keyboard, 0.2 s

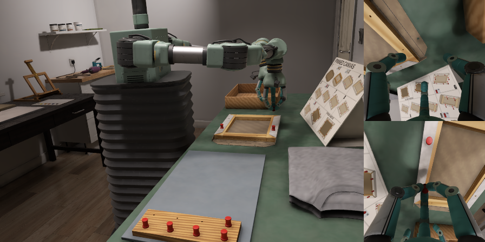R 366 346 1230, -1 100 0, -76 0 65, 7, tips 0 -10 146, 11 6 146, -10 6 145. L 408 341 1402, 14 96 -24, 37 17 91, 86, tips 0 52 147, 44 -25 147, -44 -25 147. Base. Camera 441, -2 29 96, 100 8 0

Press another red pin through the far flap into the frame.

R> d10 f17 w19 x7 thumb 0 4 -3 index -4 -2 -4 middle 4 -2 -4
